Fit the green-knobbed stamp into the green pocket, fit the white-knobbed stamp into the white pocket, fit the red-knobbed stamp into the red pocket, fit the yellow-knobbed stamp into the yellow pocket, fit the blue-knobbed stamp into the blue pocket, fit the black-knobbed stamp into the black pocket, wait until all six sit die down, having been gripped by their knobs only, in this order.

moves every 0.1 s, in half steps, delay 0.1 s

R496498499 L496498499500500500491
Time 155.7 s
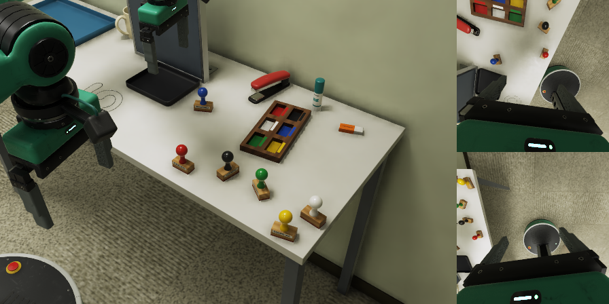C542 R446613355500600500455500411110e377569292 L465629468499600500455500411110e413589543

L503502492
L511510485501498498491
L529524470500494494500
L547538450498486489491
L556546441497478484500
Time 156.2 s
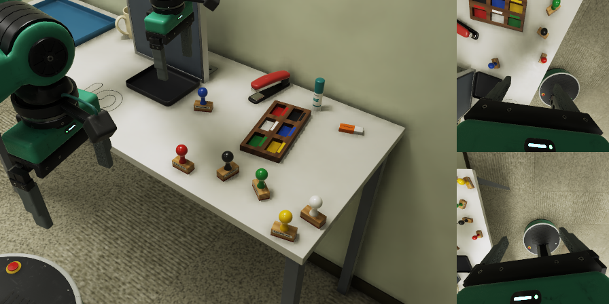C542 R446613355500600500454500411110e377569292 L470633464502600500458501409083e416587541

L559548440496472480491
L561546440498470476500
L560544442498470476491
L560544442496468475500e550494445
L558546442496468475490e552500440
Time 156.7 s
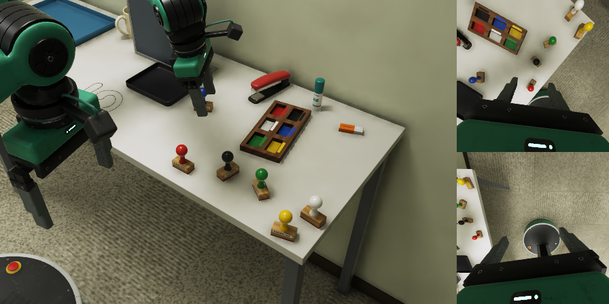C542 R446613355500600500454500411110e377569292 L487646448521598502484506401065e429580528

L560546442496470475500e552496433
R498498499 L560544442496470475491
L557548445496468475500
L555554451498468476500
L552562461496474480500
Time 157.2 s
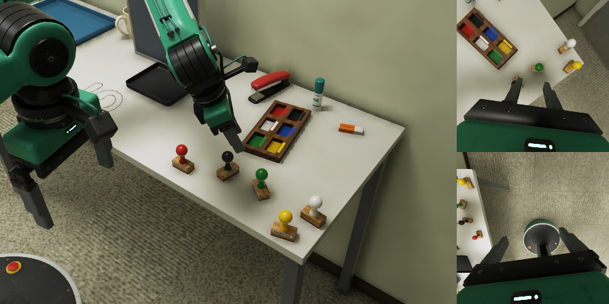C542 R446613355500600500454500411110e377569292 L503660434540591509514503401046e443580510

L545568473497480484500e534548444
L530560485498488489500e523548463
L515540494498494493500
L504518499
L499506502
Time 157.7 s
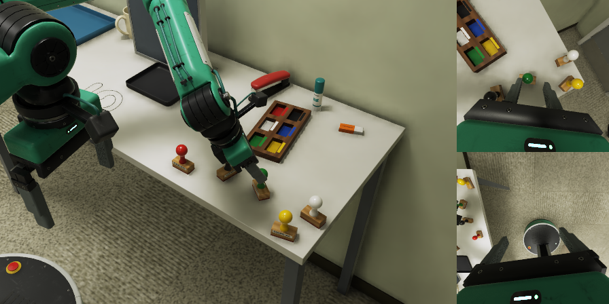C542 R446613356500600500455500411110e377568292 L513675429548587514527500404046e450588498

hold
L498500499
hold
hold
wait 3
L496494501
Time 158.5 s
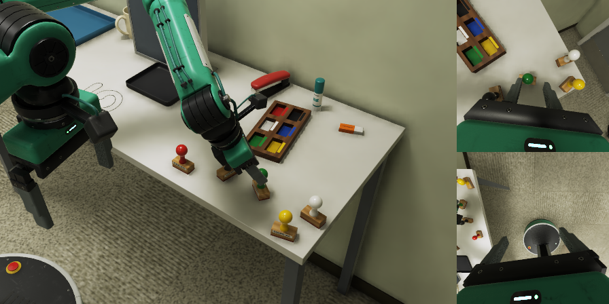C542 R446613355500600500454500411110e377569292 L513676429548587513527500404046e450589498

hold
L496494499
hold
hold
L502506505
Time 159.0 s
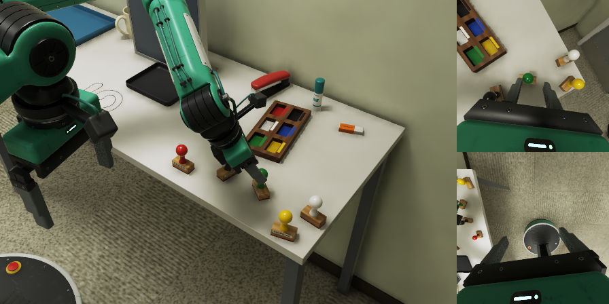C542 R446613355500600500454500411110e377569292 L512675429548587513527500404046e450589498

L508516513
L513526519502498501500
L515530518
L515528511
L511524506500500500492
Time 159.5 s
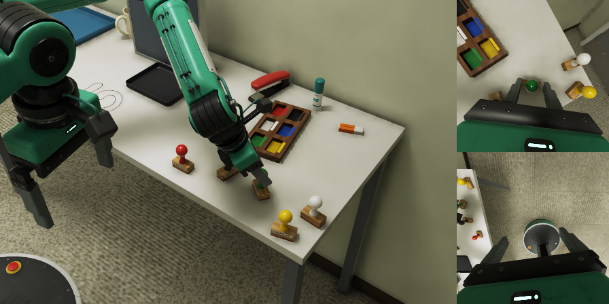C542 R446613356500600500454500411110e377569292 L516681433548587515528501404046e450592498

L508516503
L502508501
hold
L498498499
L498496499500500500462
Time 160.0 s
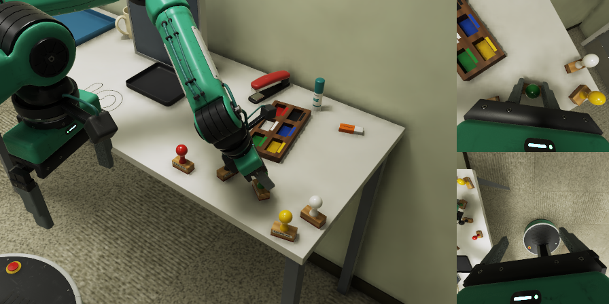C542 R446613355500600500454500411110e377569292 L518685433548587515528501404038e451594497

hold
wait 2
L497496501
L497484503e501492496
L497470509500502500500e494482511
L499462529500512500500
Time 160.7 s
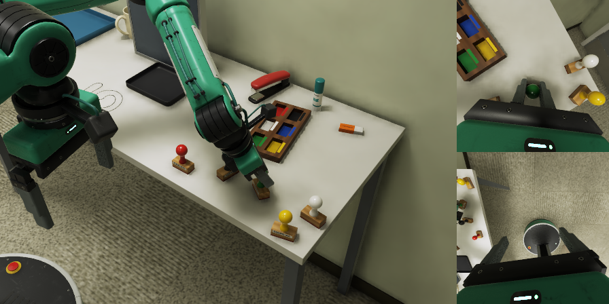C542 R446613355500600500454500411110e377569292 L518684434548587514528501404027e451593497

L498462550501522498500
L497470558499532497500
L498480556500536500500
L498486554500536500500
L497490552500536500500e458514562
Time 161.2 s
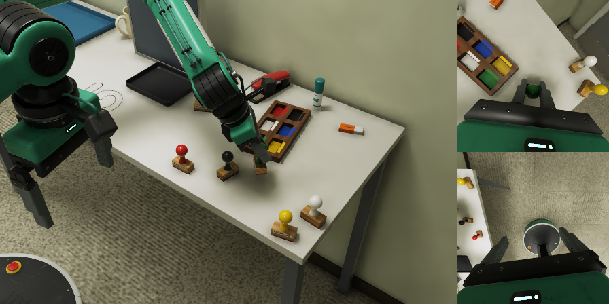C542 R446613356500600500454500411110e377569292 L518676446550587503506500400027e442591514

L496490554500538500500e457520559
L496490556501538498500e457512553
L496492556499538497500
L496494554499536497500
L495500558500532500500
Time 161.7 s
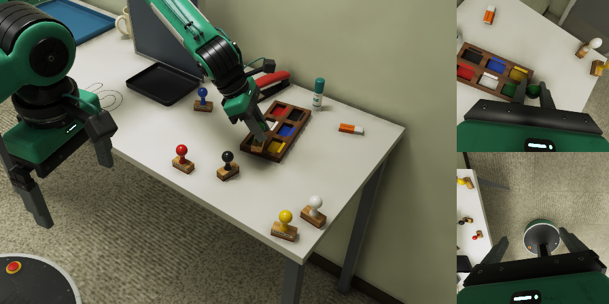C542 R446613356500600500454500411110e377569292 L517675461548587486471500404027e429594530

L496506556502528501500
L497510539500518500500
L497512520
L496510505
L498504499503500499500
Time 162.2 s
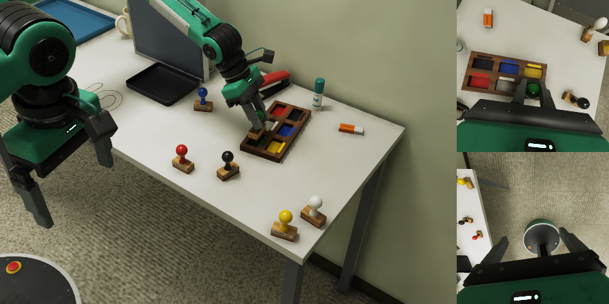C542 R446613356500600500454500411110e377569292 L517677473543587476452499412027e422596537

L498500499
hold
hold
hold
L496498499
L493502496500498500500
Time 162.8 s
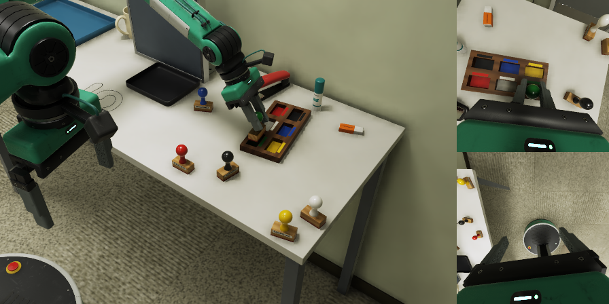C542 R446613356500600500454500411110e377569292 L517678473544587477452500412027e422596537

L491506495
L494506498
L496506499
L496506499
L498506499
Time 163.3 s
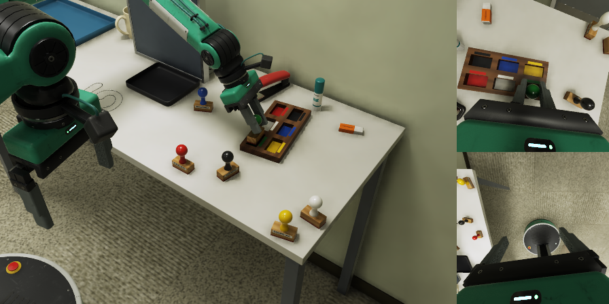C542 R446613355500600500454500411110e377569292 L516680472544587477453500412027e423597537

L498508499
L496508499
L496506499
L497506501
L497506501
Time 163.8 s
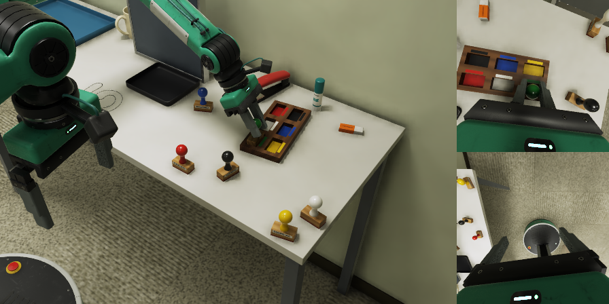C542 R446613355500600500454500411110e377569292 L516683472544587477453500412027e424597536

L498506499
hold
L496496499
hold
hold
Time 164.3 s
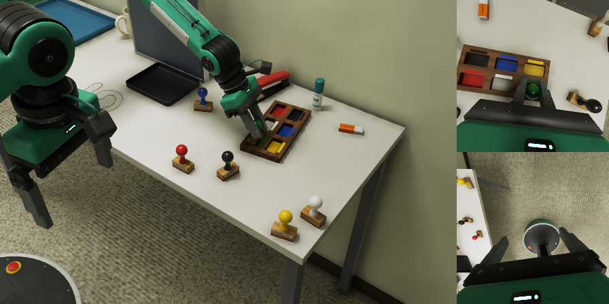C542 R446613355500600500454500411110e377569292 L516684472544587477453500412027e424597536

hold
hold
hold
L498498499500500500520
hold
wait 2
